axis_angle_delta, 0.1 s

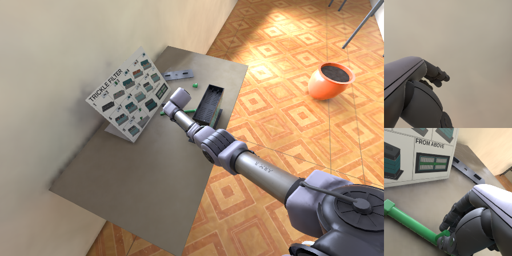R 689 -440 824, 0 0 -100, 77 -64 0, 5, tips 15 35 125, 21 57 126, 5 53 126, -11 40 66, -27 38 60. L 502 408 1070, 29 21 -93, -91 -25 -34, 96, tips 15 12 123, 26 -105 124, 5 -106 125, -16 -106 122, -40 -102 103. Base. Head -46 57. Camera 209 -50 1577, 38 -39 -84, -72 -70 0

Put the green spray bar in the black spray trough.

right position: 0.0 0.0 0.0; gripper: 0.0; thumb: 0.4 3.3 -1.5; index: -0.1 -1.4 -0.6; middle: 0.0 -1.2 -0.8; ring: 0.0 0.0 -0.3; little: 0.0 0.0 -0.2
left position: 0.0 0.0 0.0
base: 0.0 0.0 0.0
